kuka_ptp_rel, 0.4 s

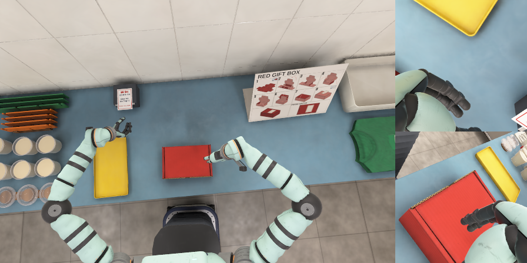R joints 119 71 -100 101 -69 72 103, 503 -163 971, 7 -19 -98, -14 97 -19, 81, tips 13 -10 103, 18 89 104, 3 90 105. L joints 106 69 -99 76 -68 51 2, 699 265 937, 87 -28 -41, 49 31 82, 24, tips 13 -21 104, 17 -58 105, 3 -58 105. Torso joints 167. Base. Camera 405 -71 1990, 21 0 -98, -4 -100 0

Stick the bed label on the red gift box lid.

R: PTP_REL {A1 0.05, A2 0.11, A3 0.01, A4 0.18, A5 -0.03, A6 -0.04, A7 0.10}
R: GRIP(80.1)
L: PTP_REL {A1 -2.45, A2 -4.30, A3 -1.35, A4 -8.84, A5 -6.03, A6 -4.50, A7 -11.05}
L: GRIP(26.3)
